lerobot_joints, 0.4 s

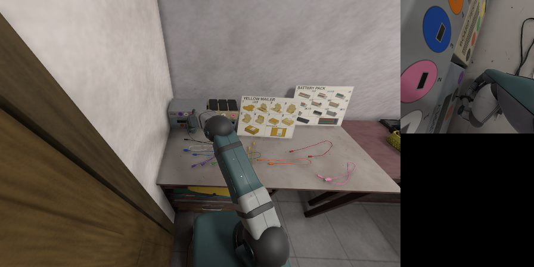R joints -24 60 71 22 137, 735 310 32, 52 68 -51, 0 -60 -80, 1, tips 19 34 107, 19 55 108, 6 45 63. Torso joints 625. Base. Camera 19 176 757, 68 3 -74, 4 -100 0
{"j1.pos": -23.8, "j2.pos": 59.7, "j3.pos": 70.9, "j4.pos": 22.2, "j5.pos": 136.6, "grip.pos": 1, "thumb_x.pos": 18.9, "thumb_y.pos": 34.5, "thumb_z.pos": 107.0, "index_x.pos": 18.6, "index_y.pos": 55.5, "index_z.pos": 108.0, "middle_x.pos": 6.4, "middle_y.pos": 44.6, "middle_z.pos": 63.0, "t1.pos": 625.5, "forward.pos": 0.0, "left.pos": 0.0, "turn_left.pos": 0.0}

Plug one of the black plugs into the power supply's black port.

{"j1.pos": -23.9, "j2.pos": 59.0, "j3.pos": 72.4, "j4.pos": 21.3, "j5.pos": 136.8, "grip.pos": 0, "thumb_x.pos": 20.3, "thumb_y.pos": 54.4, "thumb_z.pos": 94.8, "index_x.pos": 22.6, "index_y.pos": 37.4, "index_z.pos": 95.9, "middle_x.pos": 6.4, "middle_y.pos": 44.6, "middle_z.pos": 63.0, "t1.pos": 625.5, "forward.pos": 0.0, "left.pos": 0.0, "turn_left.pos": 0.0}
